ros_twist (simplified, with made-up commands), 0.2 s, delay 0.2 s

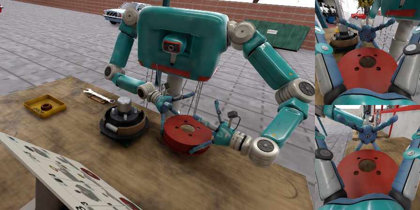R 338 158 118, 29 95 -13, 64 -29 -71, 126, tips 0 -104 101, 104 0 100, 0 105 98, -105 0 99. L 362 236 126, -30 -95 -12, -69 13 71, 126, tips 0 105 99, 103 0 101, 0 -105 98, -106 0 98. Base. Camera 872 271 488, -78 -33 -53, -44 89 9

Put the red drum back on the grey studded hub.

right_twist: {linear: {x: 0.004, y: -0.007, z: 0.218}, angular: {x: 0.00, y: 0.00, z: 0.00}}
right_gripper: {position: 0.126}
right_thumb: {thumb_x: 0.000, thumb_y: 0.000, thumb_z: 0.000}
right_index: {index_x: 0.000, index_y: 0.000, index_z: 0.000}
right_middle: {middle_x: 0.000, middle_y: 0.000, middle_z: 0.000}
right_ring: {ring_x: 0.000, ring_y: 0.000, ring_z: 0.000}
left_twist: {linear: {x: 0.004, y: -0.007, z: 0.220}, angular: {x: 0.00, y: 0.00, z: 0.00}}
left_gripper: {position: 0.126}
left_thumb: {thumb_x: 0.000, thumb_y: 0.000, thumb_z: 0.000}
left_index: {index_x: 0.000, index_y: 0.000, index_z: 0.000}
left_middle: {middle_x: 0.000, middle_y: 0.000, middle_z: 0.000}
left_ring: {ring_x: 0.000, ring_y: 0.000, ring_z: 0.000}
cmd_vel: {linear: {x: 0.000, y: 0.000}, angular: {z: 0.00}}
